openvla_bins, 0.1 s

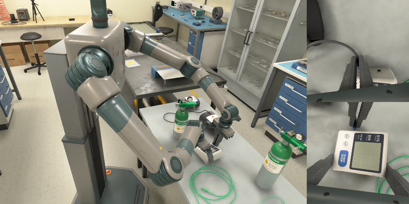R 289 291 1170, 34 65 68, 48 51 -72, 120. L 378 255 1232, -9 77 63, 47 59 -65, 7. Base. Camera 918, 4 -83 -56

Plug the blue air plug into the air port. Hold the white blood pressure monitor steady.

128 128 128 128 128 128 218 127 128 128 128 128 128 0 128 128 128
